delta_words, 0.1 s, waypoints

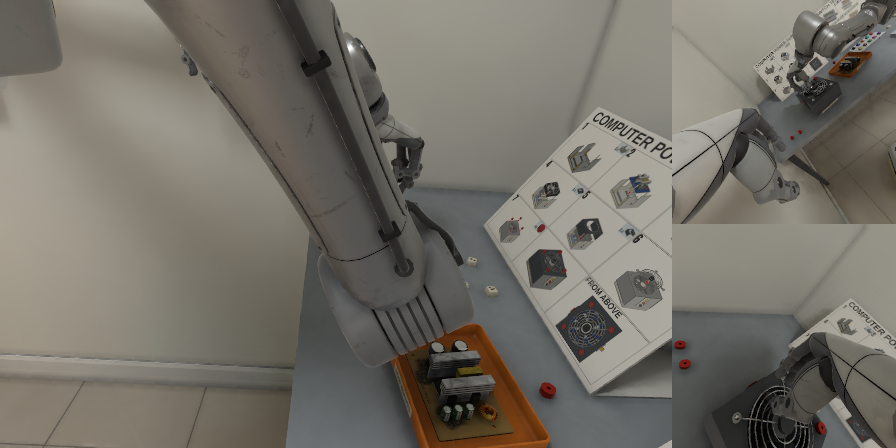R 109 307 662, 4 100 2, 85 -4 52, 28, tips 15 29 134, 26 72 135, 6 73 135, -11 44 71. L -226 166 832, 0 100 0, -100 0 9, 31, tips 13 -18 134, 16 -84 136, 7 -47 80, -11 -43 71. Base. Camera 438, 3 50 86, 100 -7 0

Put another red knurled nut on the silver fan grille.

R left 31 up 1 away 62 ccw 14 open 1t500500500i500500500m500501500r500500499 L up 1 near 1 tipaway 0 close 1t500500500i500500500m500500500r500500499 B501500500
